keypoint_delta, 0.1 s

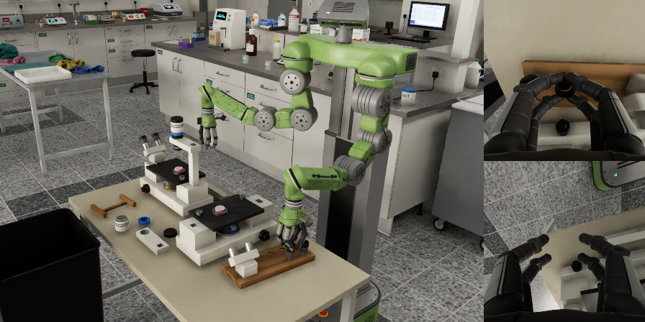R -150 805 2107, 0 100 0, 40 0 -91, 46, tips 19 -31 147, 18 31 147, -18 31 147, -18 -31 147. L 186 895 1371, 0 100 -1, -84 -1 -54, 3, tips 20 10 145, 18 -10 145, -18 -9 145, -18 12 146. Base. Camera 976, 1 39 92, 100 -2 0

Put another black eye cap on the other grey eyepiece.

R500500500501500496498500504t500500500i500500500m500500500r500500500 L500506501504501501497501497t499494497i500510495m500510496r500490496 B500500500
